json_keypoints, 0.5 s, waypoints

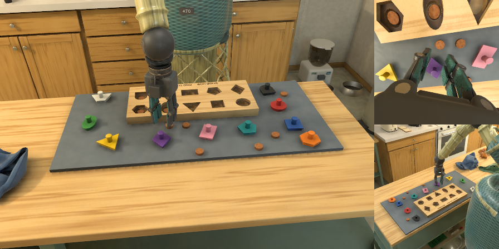R 718 -56 76, 0 0 -100, 31 95 0, 36. Base. Camera 1520 51 645, -80 -4 -60, -3 100 -2
{"arm": {"points": [719.0, -55.7, 195.8, 709.6, -82.7, 75.9, 727.3, -29.1, 75.8]}, "base": [0.0, 0.0, 0.000]}

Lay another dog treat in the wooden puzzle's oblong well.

{"arm": {"points": [702.0, -50.7, 155.4, 692.6, -77.7, 35.5, 710.3, -24.1, 35.4]}, "base": [-0.3, 0.0, 0.000]}
